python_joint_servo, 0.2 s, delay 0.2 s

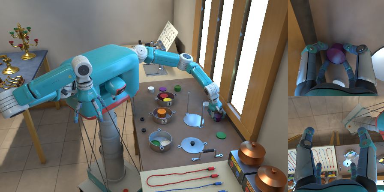R joints 91 86 -50 123 123 -107 -24, 315 -302 1162, 0 0 -100, 0 100 0, 126, tips 0 -73 123, 72 0 123, 0 72 123, -72 0 123. L joints 50 61 -57 79 -120 74 -56, 541 465 810, 19 22 -95, 10 -97 -21, 56, tips 0 34 123, 35 0 123, 0 -35 123, -35 0 123. Torso joints 438. Base. Camera 1047 -737 1761, -58 61 -54, 73 68 -3
right.servo_j([1.593, 1.500, -0.864, 2.155, 2.153, -1.867, -0.416])
right.gripper.move(0.126)
right.move_thumb(0.000, -0.073, 0.123)
right.move_index(0.072, 0.000, 0.123)
right.move_middle(0.000, 0.072, 0.123)
right.move_ring(-0.072, 0.000, 0.123)
left.servo_j([0.874, 1.073, -1.001, 1.384, -2.092, 1.294, -0.969])
left.gripper.move(0.056)
left.move_thumb(0.000, 0.034, 0.123)
left.move_index(0.035, 0.000, 0.123)
left.move_middle(0.000, -0.035, 0.123)
left.move_ring(-0.035, 0.000, 0.123)
torso.move(0.438)
base.move(0.000, 0.000, 0.000)

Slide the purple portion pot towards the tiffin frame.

left.servo_j([0.871, 1.066, -1.004, 1.375, -2.097, 1.285, -0.970])
left.gripper.move(0.033)
left.move_thumb(0.000, 0.026, 0.123)
left.move_index(0.027, 0.000, 0.123)
left.move_middle(0.000, -0.030, 0.123)
left.move_ring(-0.030, 0.000, 0.123)
